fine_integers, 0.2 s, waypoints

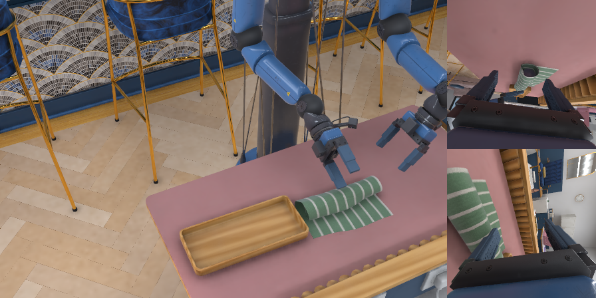R 558 -156 121, 94 3 -34, 34 1 94, 94. L 514 23 91, 2 -64 -77, 100 3 0, 94. Base. Camera 1365 -815 1201, -67 26 -70, 37 93 -1
55796,-15609,12105,14412,14862,10427,9382,51359,2345,9115,17876,18414,-6438,9366,0,0,0

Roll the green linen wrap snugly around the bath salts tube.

53774,-15681,10485,14453,14928,10374,9382,51324,2360,9128,17877,18411,-6430,9366,1,13,2
